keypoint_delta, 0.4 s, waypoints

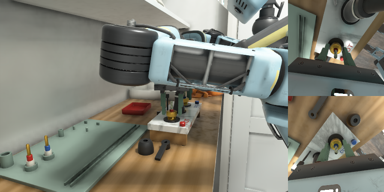R 167 193 829, 1 100 1, 84 -1 54, 42. L 87 193 643, -1 100 0, 97 1 -23, 42. Base. Camera 287, -1 21 98, 100 3 0

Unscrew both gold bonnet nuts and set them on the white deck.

R500500500520500502481501499 L500500501486499512514499486 B500500500
